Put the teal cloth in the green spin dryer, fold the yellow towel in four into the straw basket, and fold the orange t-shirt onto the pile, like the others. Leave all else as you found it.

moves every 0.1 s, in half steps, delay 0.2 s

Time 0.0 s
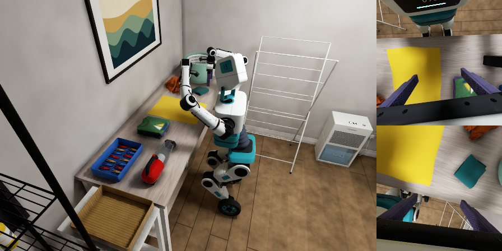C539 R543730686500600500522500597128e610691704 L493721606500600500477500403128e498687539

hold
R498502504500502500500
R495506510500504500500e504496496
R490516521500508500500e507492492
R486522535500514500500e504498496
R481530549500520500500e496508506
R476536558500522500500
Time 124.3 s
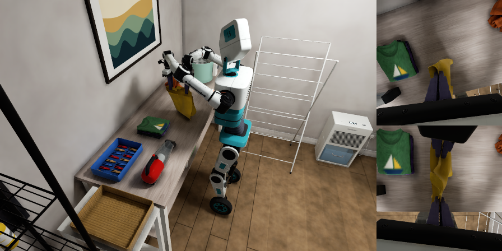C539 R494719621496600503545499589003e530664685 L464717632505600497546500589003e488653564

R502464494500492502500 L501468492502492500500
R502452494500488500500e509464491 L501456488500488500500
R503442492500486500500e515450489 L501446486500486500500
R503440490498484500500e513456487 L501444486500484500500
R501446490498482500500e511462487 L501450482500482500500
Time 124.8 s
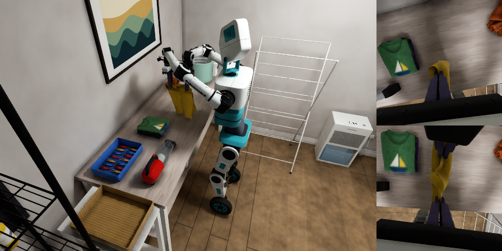C539 R495707619495600502536500593003e532657683 L464706630505600499537500593003e489648562

R499456492500482500500e513462487 L500460478500482500500
R499468492500480502500e509474489 L496470474500480500500
R499478492500478502500 L498480470500478498500
R499482492500478500500 L498484468500478498500
R497484492500478500500 L496486468498478500500
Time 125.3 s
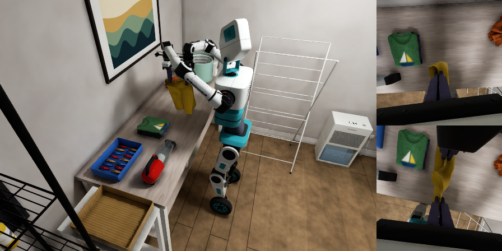C539 R495698617494600501520501598003e535650680 L464698624505600500520499598003e490643556

R497486492500478500500e503486490 L496484468498478500500
R498486494500478500500e509478491 L498484468500478500500
R499484492500478500500e505482490 L498486468500478500500
R499484492500478500500 L496486468500478500500
R496484494500478500500 L496484468500478500500
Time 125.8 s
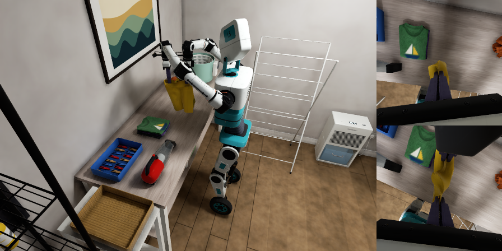C539 R494693615495600499500501600003e535646677 L463693615505600501500499600003e490639547

R496486494500478500500 L496484468498478500500
R497486492500478500500e503488488 L496486468498478500500
R497486492500478500500e509480487 L498486468500478500500
R495488490500478500500e505486488 L500488466500478498500
R493492487500478502500 L501492464500478498500
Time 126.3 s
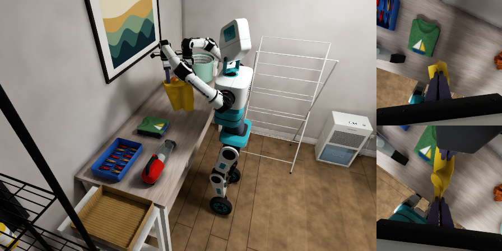C539 R493689613495600498479501598003e535644674 L462690606504600501479500598003e491636538

R491496485500476502500 L501496464500478500500
R491498485500476500500 L501498464498478500500
R491500485500478500500 L502498464498478500500
R491500485500478500500 L502500464500478500500
R489498483500478500500 L502500464500478500500
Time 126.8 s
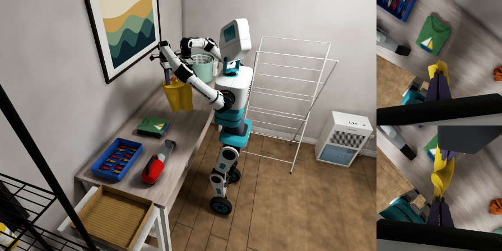C539 R491688609495600497458500591003e533644671 L462688596505600502459500591003e492634528

R489498483500478500500 L503498462500478500500
R489500485500478500500 L503500462500478500500e514492465
R491500485500478502500 L504500464500478500500
R491500483500478502500 L504498464498478498500
R489498483500478500500 L503498462498478498500
